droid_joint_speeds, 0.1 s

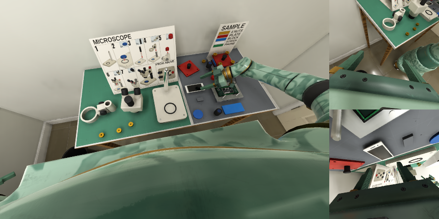R joints 43 58 -65 72 -67 60 -111, 472 -311 69, 21 73 -65, -96 28 0, 70. L joints -54 50 51 79 150 -91 107, 201 591 148, 53 -52 -67, -71 -71 -1, 110. Torso joints 388. Base. Camera 107 -11 619, 39 -8 -92, -19 -98 0

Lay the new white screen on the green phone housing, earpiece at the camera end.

[0.46, -0.51, -0.35, -0.58, -0.49, 0.71, -0.58, 0.37, 0.00, 0.00, 0.00, 0.00, 0.00, 0.00, 0.00, 0.00, 0.000, 0.000, 0.000, 0.00]
